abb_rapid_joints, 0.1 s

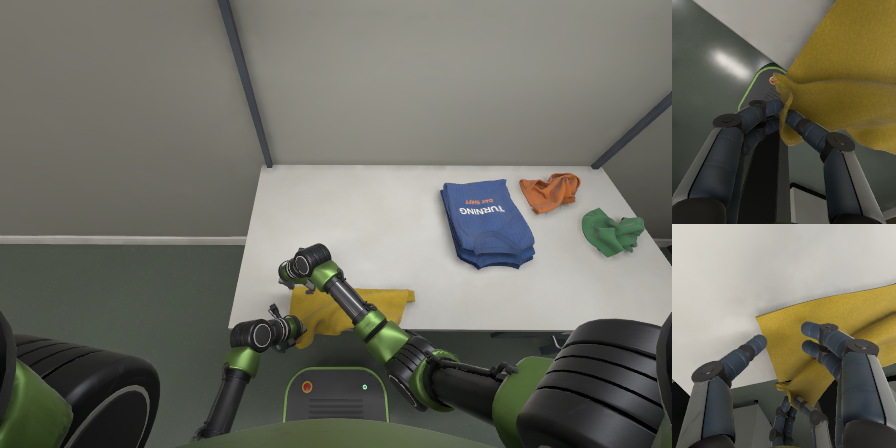R joints -41 8 83 26 -63 133, 416 120 862, -1 -5 -100, -15 -99 5, 38, tips 0 -28 146, 12 27 147, -12 27 147. L joints -10 -35 114 36 -57 115, 260 135 837, 0 0 -100, 50 -87 0, 0, tips 0 8 145, 12 -9 147, -12 -9 147. Torso joints 747. Base. Head 0 57. Camera 101 1 1740, 54 0 -84, 0 -100 0
T_ROB_R: MoveAbsJ [-40.8,7.7,82.8,26.2,-63.2,133.1], vmax, fine, tool0;
T_ROB_R: g_MoveTo 37.6;
T_ROB_R: Set_thumb [0.0,-27.7,145.7];
T_ROB_R: Set_index [11.5,26.7,146.6];
T_ROB_R: Set_middle [-11.5,27.3,146.8];
T_ROB_L: MoveAbsJ [-9.7,-34.9,114.3,36.3,-57.1,115.4], vmax, fine, tool0;
T_ROB_L: g_MoveTo 0.2;
T_ROB_L: Set_thumb [0.0,7.9,145.3];
T_ROB_L: Set_index [11.5,-9.4,147.3];
T_ROB_L: Set_middle [-11.5,-9.4,147.0];
Set_torso [747.4];
Set_base [0.0,0.0,0.0];
Set_head [0.0,57.3];

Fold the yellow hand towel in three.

T_ROB_R: MoveAbsJ [-42.4,10.2,74.6,27.1,-58.1,130.7], vmax, fine, tool0;
T_ROB_R: g_MoveTo 38.1;
T_ROB_R: Set_thumb [0.0,-27.9,145.7];
T_ROB_R: Set_index [11.5,27.2,147.0];
T_ROB_R: Set_middle [-11.5,27.5,147.2];
T_ROB_L: MoveAbsJ [-9.7,-34.9,114.3,36.4,-57.1,115.3], vmax, fine, tool0;
T_ROB_L: g_MoveTo 0.0;
T_ROB_L: Set_thumb [0.0,-21.6,126.9];
T_ROB_L: Set_index [11.5,14.2,134.7];
T_ROB_L: Set_middle [-11.5,14.8,134.4];
Set_base [-0.1,0.2,0.0];
